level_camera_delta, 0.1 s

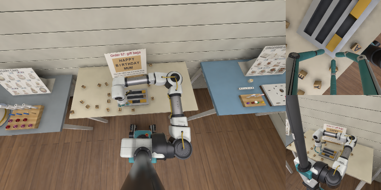R -162 862 247, -2 100 5, 19 5 -98, 31, tips 0 -38 200, 13 7 200, -12 7 200. Base. Camera 919, 0 93 36, 100 0 0

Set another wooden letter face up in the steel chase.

R428497473501475499501t500500500i500501500m500500500 B500500500
